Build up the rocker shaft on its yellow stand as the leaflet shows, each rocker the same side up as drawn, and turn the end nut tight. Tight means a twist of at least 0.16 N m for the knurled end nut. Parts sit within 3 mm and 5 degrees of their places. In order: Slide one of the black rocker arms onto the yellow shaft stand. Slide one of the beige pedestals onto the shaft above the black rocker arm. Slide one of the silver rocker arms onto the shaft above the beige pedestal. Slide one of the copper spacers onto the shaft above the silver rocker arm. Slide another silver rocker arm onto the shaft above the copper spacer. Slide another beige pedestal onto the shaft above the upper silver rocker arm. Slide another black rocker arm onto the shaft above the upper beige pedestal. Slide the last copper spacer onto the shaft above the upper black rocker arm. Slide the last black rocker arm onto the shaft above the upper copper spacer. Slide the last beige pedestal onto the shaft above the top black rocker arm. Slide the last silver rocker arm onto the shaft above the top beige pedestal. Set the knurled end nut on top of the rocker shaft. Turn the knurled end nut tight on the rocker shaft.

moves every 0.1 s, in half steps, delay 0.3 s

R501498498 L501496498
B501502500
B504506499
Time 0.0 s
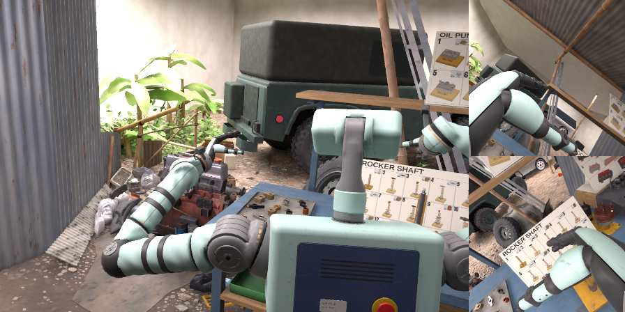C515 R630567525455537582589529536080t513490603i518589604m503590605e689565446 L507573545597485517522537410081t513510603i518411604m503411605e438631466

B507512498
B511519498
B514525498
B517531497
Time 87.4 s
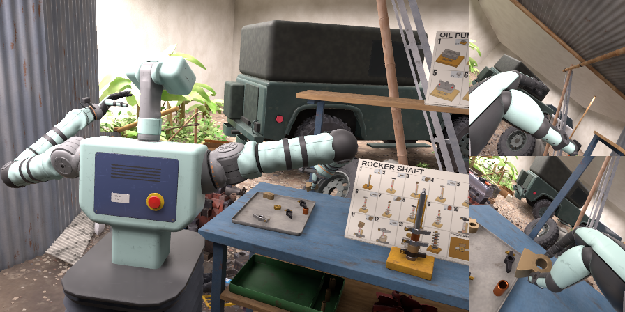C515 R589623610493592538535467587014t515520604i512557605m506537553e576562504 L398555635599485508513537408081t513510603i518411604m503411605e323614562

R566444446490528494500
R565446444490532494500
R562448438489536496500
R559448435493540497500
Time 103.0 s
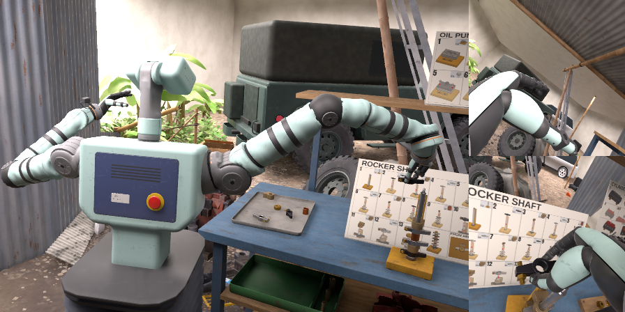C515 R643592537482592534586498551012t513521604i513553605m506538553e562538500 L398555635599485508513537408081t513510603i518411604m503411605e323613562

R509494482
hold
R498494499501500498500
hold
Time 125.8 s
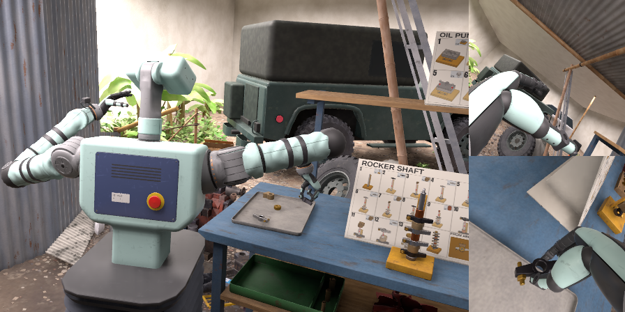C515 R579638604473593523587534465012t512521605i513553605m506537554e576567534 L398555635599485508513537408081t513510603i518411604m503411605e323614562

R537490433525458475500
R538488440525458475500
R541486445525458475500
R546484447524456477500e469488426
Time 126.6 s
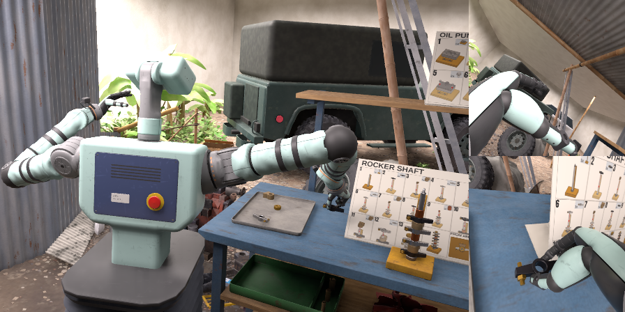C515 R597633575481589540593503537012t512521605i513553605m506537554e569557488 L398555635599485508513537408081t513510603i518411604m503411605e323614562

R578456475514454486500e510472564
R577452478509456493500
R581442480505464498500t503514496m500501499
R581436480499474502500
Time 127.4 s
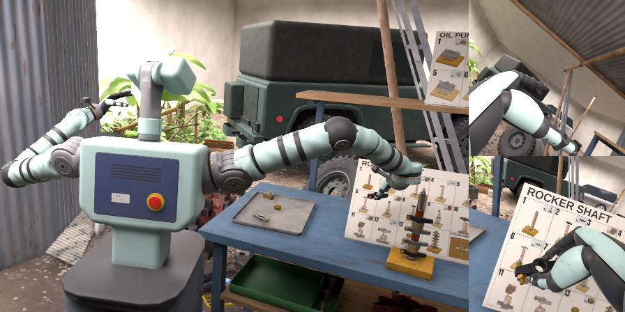C515 R631614563468586540555483582012t513521604i513553605m506538553e571553500 L398555635599485508513537408081t513510603i518411604m503411605e323613562

R520432433485548505500
R509442422487552501500e450418491
R506454412488550498500e447422503
R511468416489538496500e466454500
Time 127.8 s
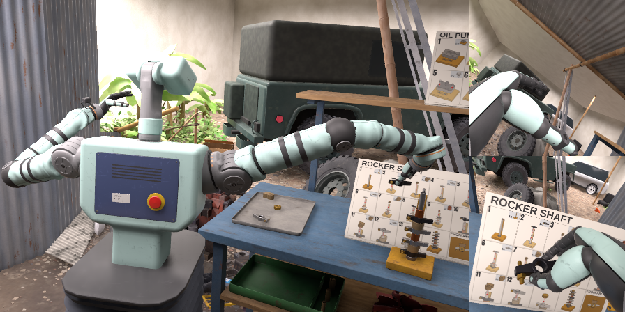C515 R642598553469588536571496571012t513521604i513553605m506538553e572554502 L398555635599485508513537408081t513510603i518411604m503411605e323614562

R521480424493522497500
R526492444496510499500
R522498466498500499500
R511498483
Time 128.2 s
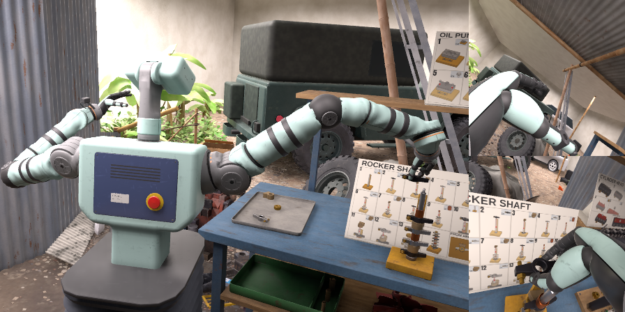C515 R646589533483591537590500543012t514521604i513553605m506538553e562539500 L397555635599485508513537408081t513510603i518411604m503411605e323614562

R500496494498498499500
Rt501513497i502486495
hold
hold
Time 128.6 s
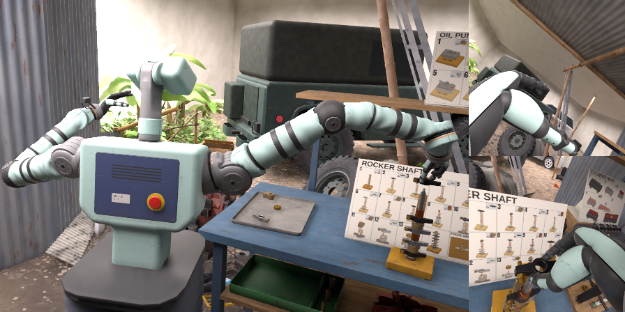C515 R650590529483592536590500543012t514521604i513553605m506538553e564542500 L398555635599485508513537408081t513510603i518411604m503411605e323614562

hold
hold
hold
R496496499
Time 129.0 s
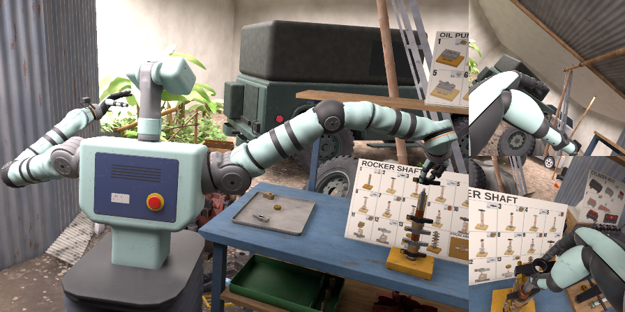C515 R649590529483592535590500543012t513520605i513553605m506538553e564542500 L398555635599485508513537408081t513510603i518411604m503411605e323614562

hold
hold
R497502497498504499500
R499510497496506499500
R498516499496506499500
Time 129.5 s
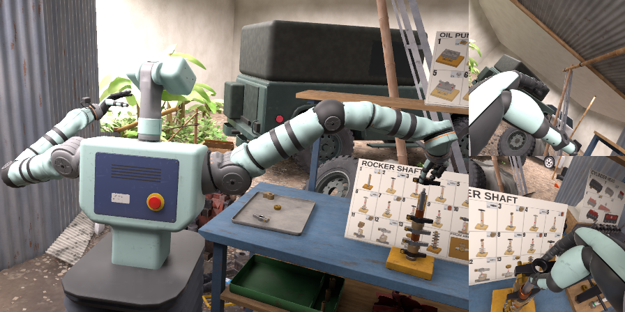C515 R649590529483592535590500543012t513520605i513553605m506538553e564542500 L398555635599485508513537408081t513510603i518411604m503411605e323614562

R498520499498506499500
R498520499
R496522499
R497528497t500514496
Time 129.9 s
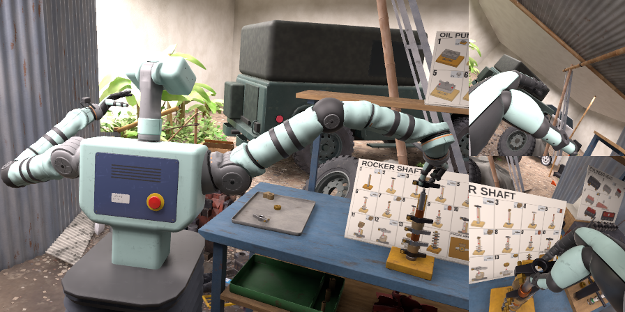C515 R649592529485593534592500540012t513520605i513553605m506538553e564541500 L398555635599485508513537408081t513510603i518411604m503411605e323614562

R499536497
R498548499
R499552497
R497536497498500499500
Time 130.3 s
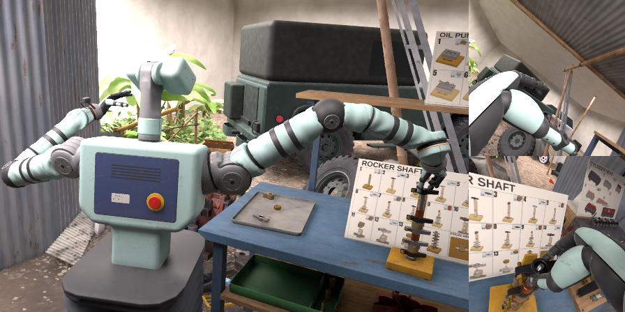C515 R649600529485593534592500538012t513520604i513553605m506538553e565542500 L398555635599485508513537408081t513510603i518411604m503411605e323614562

R496516499
hold
hold
hold
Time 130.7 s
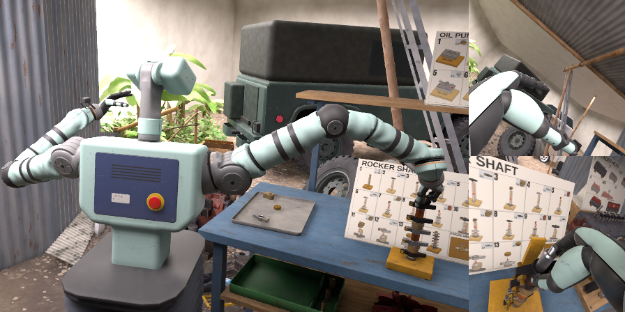C515 R649609529485593533592501539012t512520604i513553605m506538553e566545500 L398555635599485508513537408081t513510603i518411604m503411605e323614562

R499498497500506500500
R497496497500510500500
R496496499
hold
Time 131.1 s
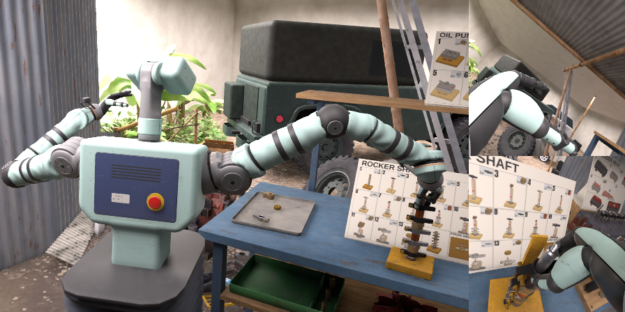C515 R649610529486593533593501538012t512521604i513553605m506538553e567545500 L398555635599485508513537408081t513510603i518411604m503411605e323614562

hold
R499498497t502510498i502490497
Rt501503499i501496499
Rt500499500i500501500
hold
Rt500498500i500502500
Rt500498500i500502500
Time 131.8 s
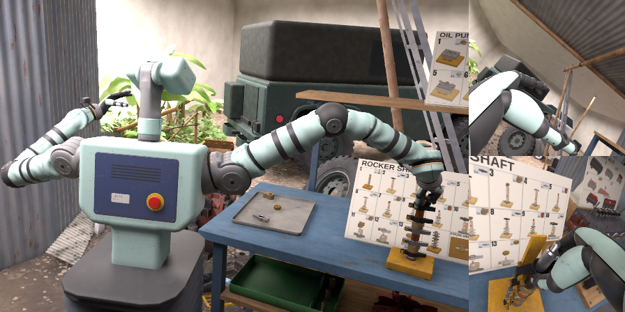C515 R649610529487593534594501534014t512519604i513554605m506538553e566544501 L398555635599485508513537408081t513510603i518411604m503411605e323614562

R499490497t500494500i500508500m500500501
R500478496t500490500i500513500m500499505
R501464487t501489500i500514500
R502452484t501493500m500500505
R494446500501496498500t500497500m500500505
R481448523500488496500
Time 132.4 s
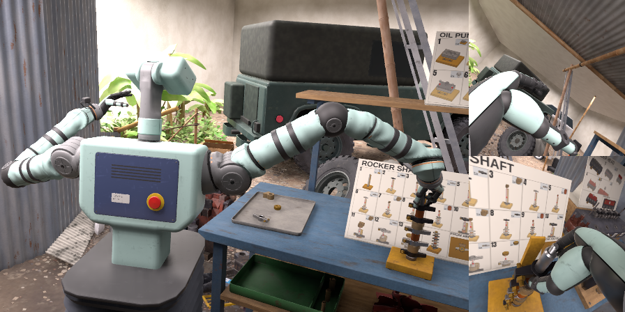C515 R649609528487593533594501534023t512514604i513562605m506538554e566543501 L398555635599485508513537408081t513510603i518411604m503411605e323614562

R461470551499474491500m499499503e479476494
R446490573496460488500e480480490
R439504579495452485500
R438514577498450484500m500500501
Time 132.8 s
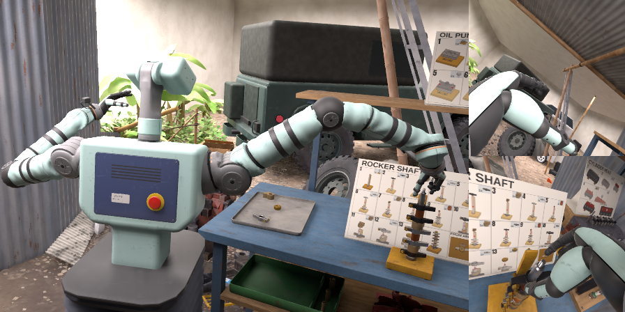C515 R648598529487594533592499538034t513507604i513571605m506537560e563539501 L398555635599485508513537408081t513510603i518411604m503411605e323614562

R440518571498448482500e497496501
R442520568496446481500
R442522568496448481500
R442526568497448480500
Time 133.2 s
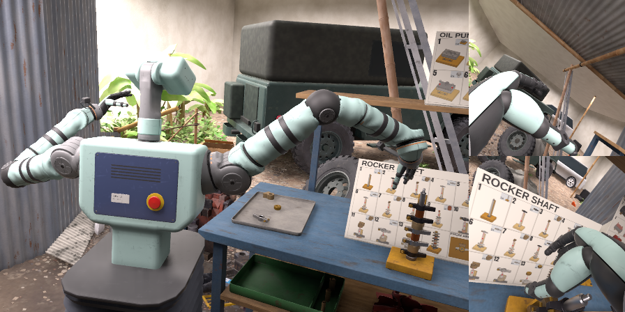C515 R636599546488596525574491567034t512507604i513571605m505536562e559536499 L398555635599485508513537408081t513510603i518411604m503411605e323614562

R442532566497448480500e513512511
R444536566500450478500e514512520
R444546566502458477500e516514519
R444556562503470480500e517518517
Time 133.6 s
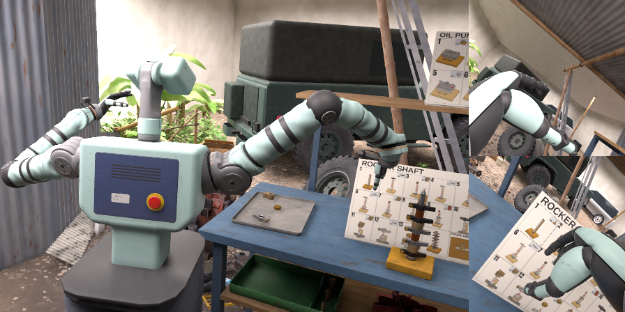C515 R623605561495598518540485591034t512507604i513571605m505536563e560536500 L398555635599485508513537408081t513510603i518411604m503411605e323614562

R450564545507496488500
R458566526512520496500
R467546509510528502500
R476524495506526507500
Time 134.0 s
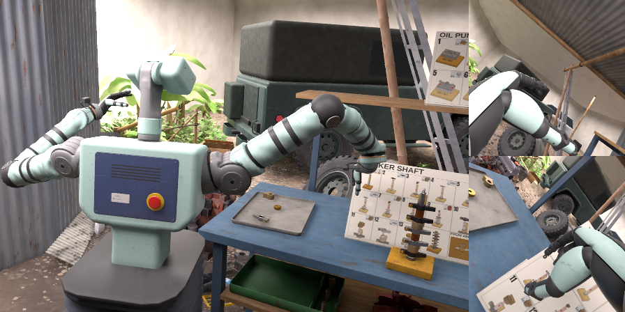C515 R611616577506598518507481598034t512507604i513571605m505537563e563539504 L398555635599485508513537408081t513510603i518411604m503411605e323613562

R479516492505524508500
R481514493503522508500
R470514495501524513500
R447514499502530522500e508554452
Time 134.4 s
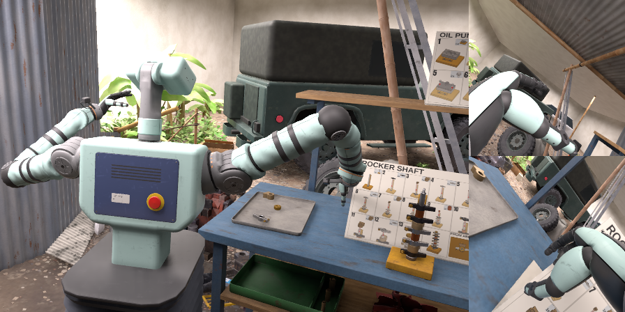C515 R604627580509597523524475594034t512507604i513571605m505537563e567546498 L398555635599485508513537408081t513510603i518411604m503411605e323614562

R429510507503532527500e507548464
R416504523501526526500
R411500541497520525500
R417500558497514525500
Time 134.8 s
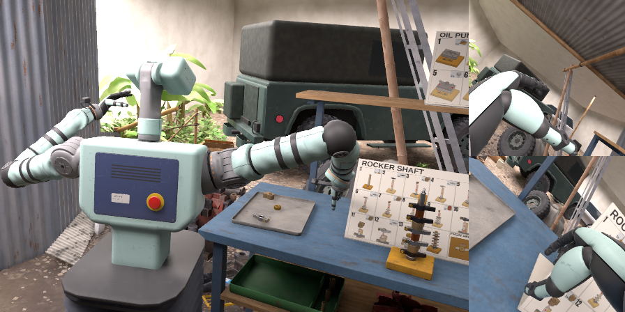C515 R594631580501597524548479585034t512507604i513571605m505537563e569558486 L398555635599485508513537408081t513510603i518411604m503411605e323614562

R426500570498510521500
R436502578498510516500
R447504582499512515500
R455508588502516511500
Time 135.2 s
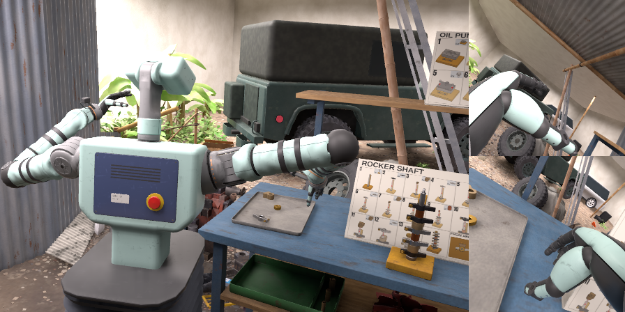C515 R577632588488596523562489578034t512507604i513571605m505537563e572560493 L398555635599485508513537408081t513510603i518411604m503411605e323614562

R462510593503520508500
R468514595503524508500e495516618
R473518597504526506500
R478518596504528501500
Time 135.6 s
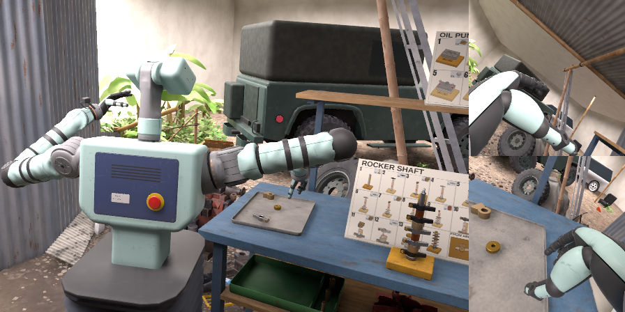C515 R564634607479595524570498571034t512507604i513571605m505537563e577563514 L398555635599485508513537408081t513510603i518411604m503411605e323613562

R480522595504530501500
R478524595506530502500
R476526589504526501500
R472524577504518500500
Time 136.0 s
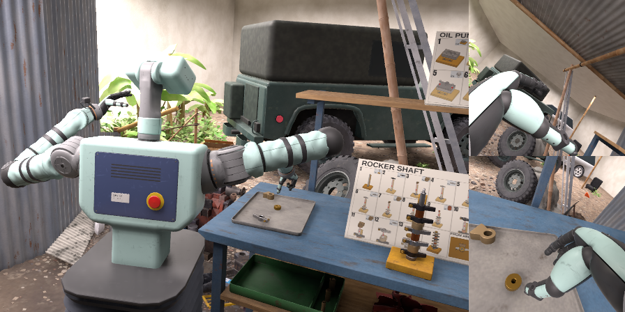C515 R558639632480593530584500553034t512507604i513571605m505537563e572569546 L398555635599485508513537408081t513510603i518411604m503411605e323613562

R472520560504512500500
R481512538503506499500
R490506520
R495502507
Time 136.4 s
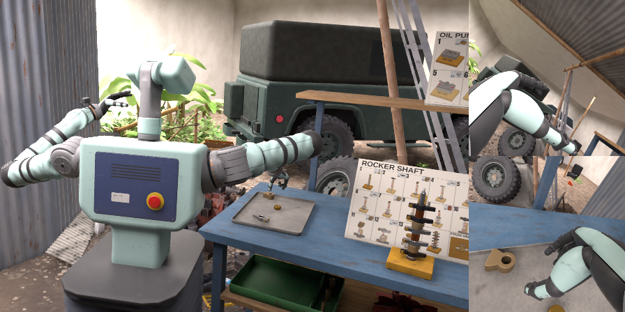C515 R551645651484592535592501538034t512507604i513571605m505537563e562576564 L398555635599485508513537408081t513510603i518411604m503411605e323613561

hold
hold
hold
hold
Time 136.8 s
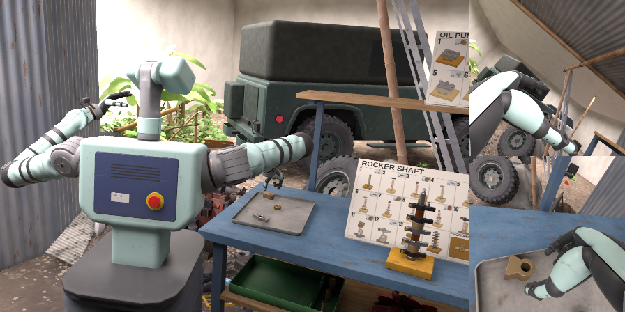C515 R549647656485592536593501537034t512507604i513571605m505537563e559578567 L398555635599485508513537408081t513510603i518411604m503411605e323613561

hold
R503496497
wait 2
R499506508t500501500i500499500
R499516519t500505500i500495500
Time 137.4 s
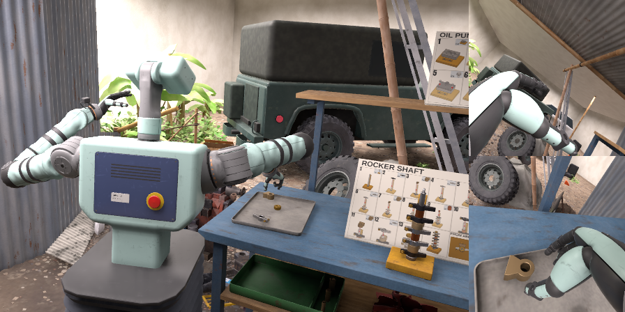C515 R549647656485592536593500537034t512507604i513571605m505537563e560578567 L398555635599485508513537408081t513510603i518411604m503411605e323613561

R498530521
R497538520t500505500i500495500
R498534512t500504500i500495500
R499522502t500504500i500495500
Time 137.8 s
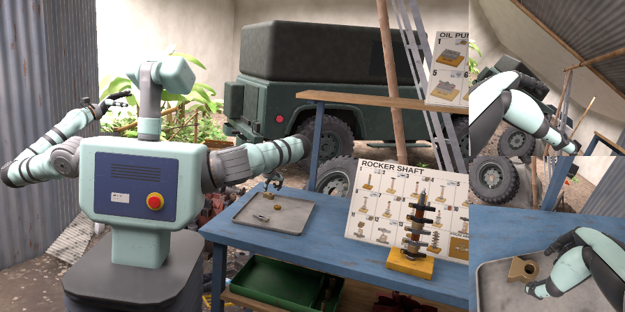C515 R549650658485592536593501537031t513509604i513569605m505537563e558580569 L398555635599485508513537408081t513510603i518411604m503411605e323613561

R501510496t500504500i500495500
Rt500504500i500495500
Rt500504500i500495500
Rt500504500i500495500
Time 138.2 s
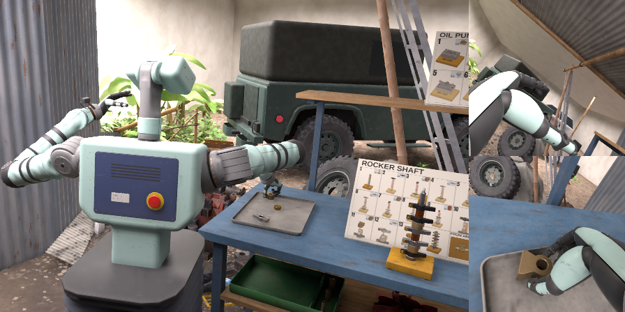C515 R549657661485592536593500537023t513514604i513563605m505537563e555585572 L398555635599485508513537408081t513510603i518411604m503411605e323613561

Rt500504500i500495500
Rt500505499i500493498
Rt501518495i502481494m500500498
Rt503530489i505471487m500500497
Rt504534486i506469485
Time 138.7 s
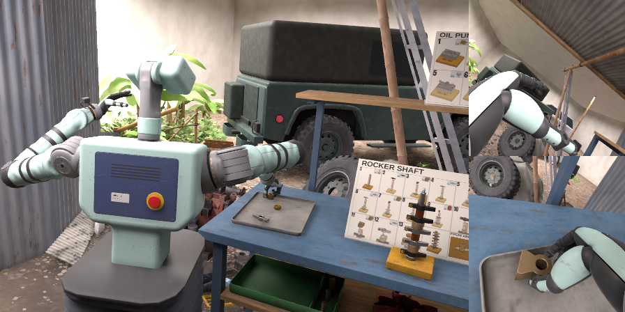C515 R549657661485592536593500537017t513518605i513559606m505537563e555585572 L398555635599485508513537408081t513510603i518411604m503411605e323613561

Rt503534486i506468484m500500497
hold
R501490498m500500497
R501480496t504533486
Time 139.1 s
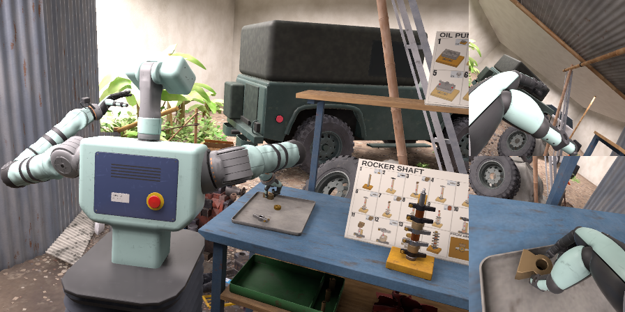C515 R549657661485592536593500537014t513519604i512556605m505537560e555586572 L398555635599485508513537408081t513510603i518411604m503411605e323613561

R504468491
R511456483500502500500m500500497
R527448459500510500500
R544444436500518500500
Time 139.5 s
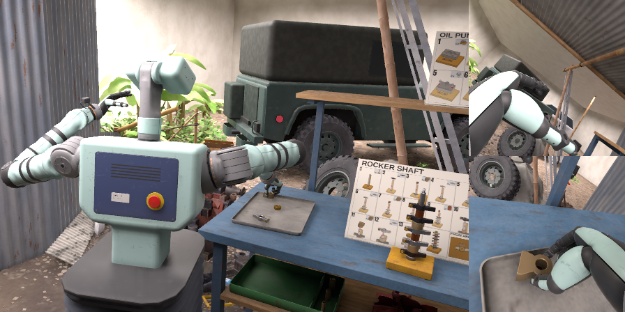C515 R549656661485592536593500537014t511520604i514557605m505537557e555584571 L398555635599485508513537408081t513510603i518411604m503411605e323613561

R553446424500522500500m500501498
R554450420500522500500
R554452420497522501500
R554452420497522501500
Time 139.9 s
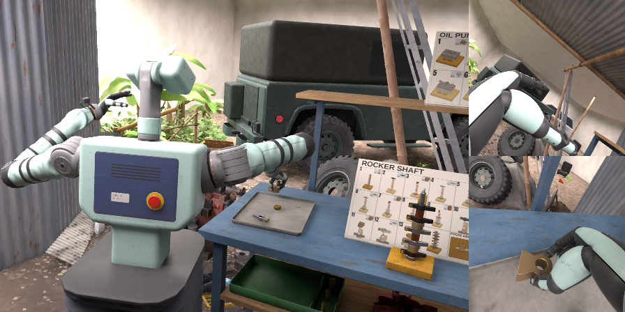C515 R555645653488592538595500530014t511520604i514557605m505537554e562576564 L398555635599485508513537408081t513510603i518411604m503411605e323614561

R554450422498522499500
R554450422498522499500
R552452421497522501500t506533486
R552452421499522502500
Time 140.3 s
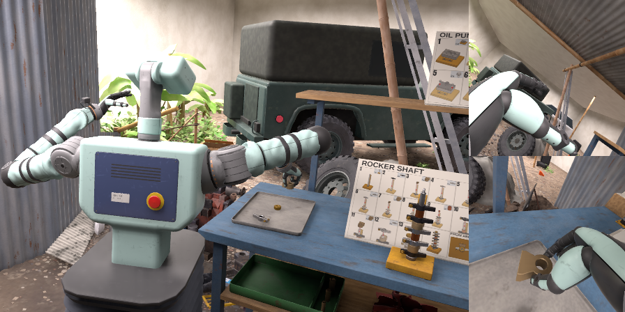C515 R567635635494592539599500514014t511520604i514557605m505538553e570568549 L398555635599485508513537408081t513510603i518411604m503411605e323614562

R554452420500522500500
R556452421498522499500
R556452421498524499500
R554454420498524499500
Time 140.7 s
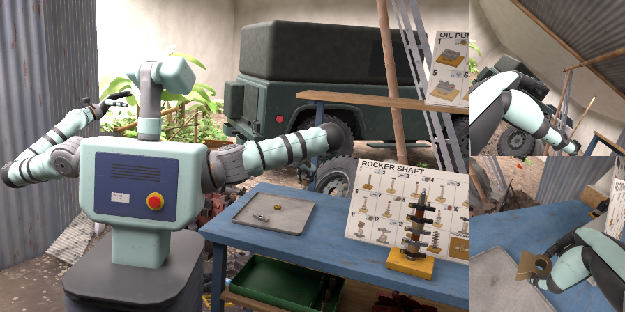C515 R579624618500592540600501497015t512520604i514557605m505538553e575562533 L398555635599485508513537408081t513510603i518411604m503411605e323614562

R557458419498522499500
R559460420500522500500
R559462420500522500500
R559464420498522499500e493510441
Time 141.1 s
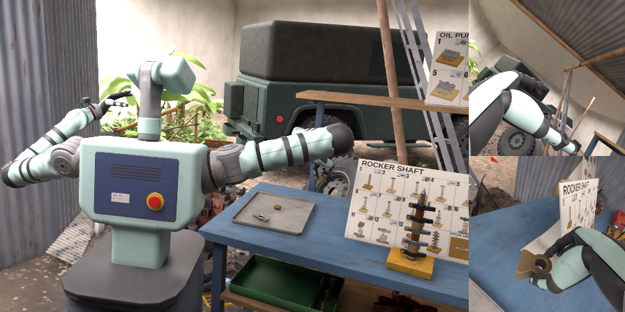C515 R593613599508592538598500478015t513520604i513557605m505538553e576560512 L398555635599485508513537408081t513510603i518411604m503411605e323614562

R559466420498522499500e492514448
R561468421500522500500
R561470419500522500500
R561472419498522499500
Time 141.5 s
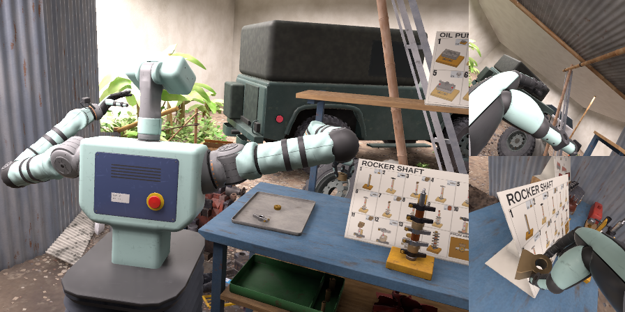C515 R605606583514592537593501464015t513520604i513557605m505538553e575561501 L398555635599485508513537408081t513510603i518411604m503411605e323614562

R561472419499522497500
R561474419499524497500e484486470
R561472421500522500500e485482479
R561470421500522500500e488488482
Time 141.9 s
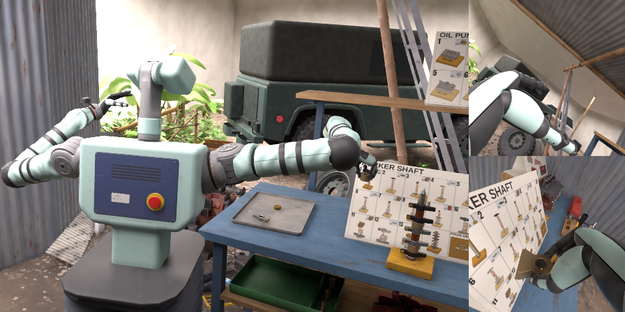C515 R619600566519592534586501449015t513520604i513557605m505538553e572563490 L398555635599485508513537408081t513510603i518411604m503411605e323614562

R561470421499522497500e488484487
R558472422499522497500
R553476428500520500500
R545478440501516498500
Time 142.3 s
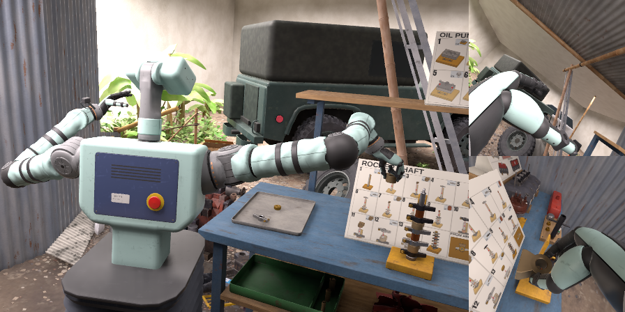C515 R634595548524592530576501435015t513520604i513557605m505538553e569560484 L398555635599485508513537408081t513510603i518411604m503411605e323614562

R531484458499512497500
R518488475499508497500
R507492488
hold
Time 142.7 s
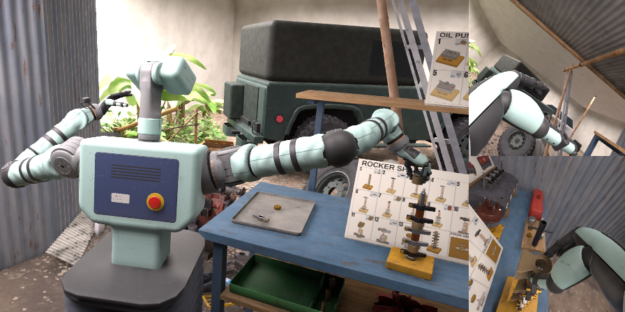C515 R646590532528592526566501425015t513520604i513557605m505538553e567558483 L398555635599485508513537408081t513510603i518411604m503411605e323614562

hold
hold
hold
hold
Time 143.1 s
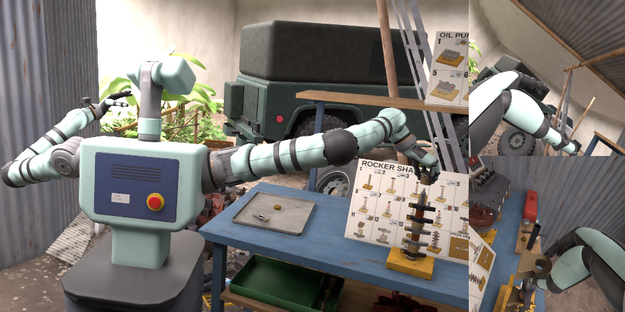C515 R649589529530592525563500423015t513520604i513557605m505538553e567558483 L398555635599485508513537408081t513510603i518411604m503411605e323614562

R496496499
hold
R496496499
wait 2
R497502497503496499500
R498510495503494497500
R498516495503494497500
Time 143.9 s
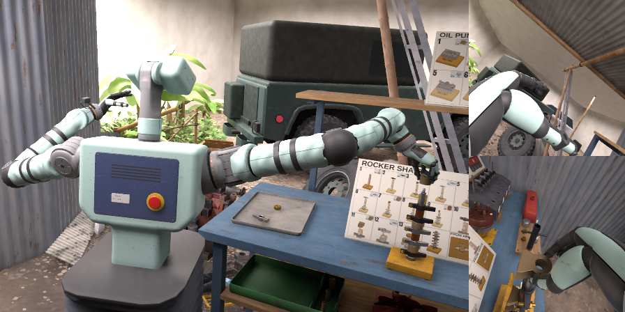C515 R648589529530592525563500423015t513520604i513557605m505538553e567558483 L398555635599485508513537408081t513510603i518411604m503411605e323614562

R496520494504496500500
R497520497503498499500e499514491
R499518497
R498518499
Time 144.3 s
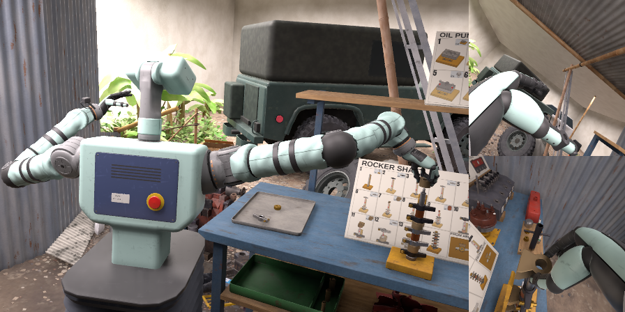C515 R648592528531591527566500425015t513520604i513557605m505538553e567559481 L398555635599485508513537408081t513510603i518411604m503411605e323614562

R497520497
R497520497
R499518497
R498518499
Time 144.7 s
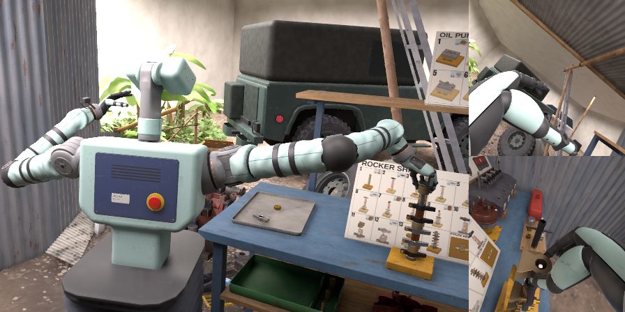C515 R648597528531591528567501425015t513520604i513557605m505538553e566561480 L398555635599485508513537408081t513510603i518411604m503411605e323614562

R496518499
R499514497
R499510497e500492504
hold
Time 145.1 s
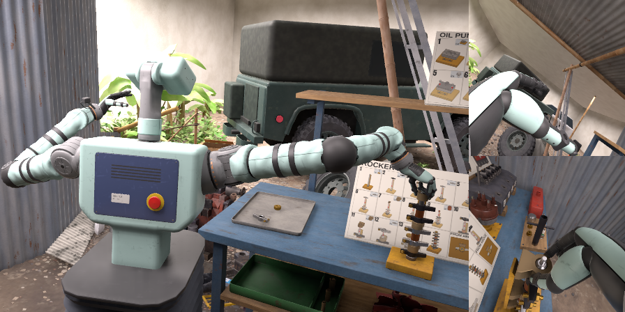C515 R648602528531591528567501425015t513520604i513557605m505538553e567561479 L398555635599485508513537408081t513510603i518411604m503411605e323614562

hold
hold
R499498497t503526491i504475490
R499500497t501509498i501491498
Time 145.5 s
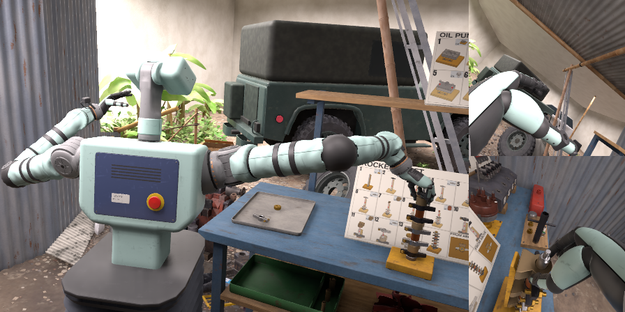C515 R648605528531591528567501425015t513520604i513557605m505538553e566561480 L398555635599485508513537408081t513510603i518411604m503411605e323614562

Rt500499500i502501500
Rt499499500i501501500
Rt499499500i501502500
R498496499t499498500i500502500
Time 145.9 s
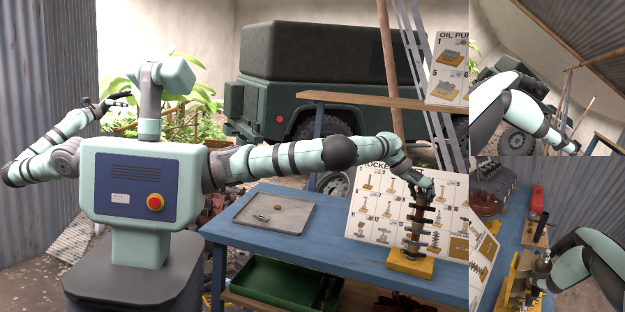C515 R648606528531591529567501425015t514519604i512557605m505538553e567561480 L398555635599485508513537408081t513510603i518411604m503411605e323614562

R498488499t499494499i500505500m500500501
R499478497t500491500i500509500m500499505
R499464497t500494500i500507500m500500505
R496450500500498500500m500500505
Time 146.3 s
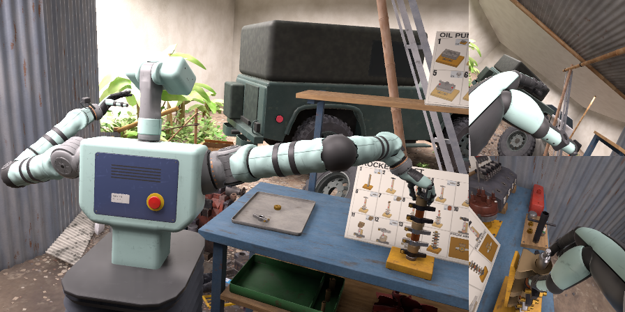C515 R648606528531591529567501425019t513517604i513560605m505538553e567561480 L398555635599485508513537408081t513510603i518411604m503411605e323614562

R487438512499492502500m500500505
R479436526497486503500t500501500
R462466548493476508500m500499503e503496508
R446502567489466511500e508504512
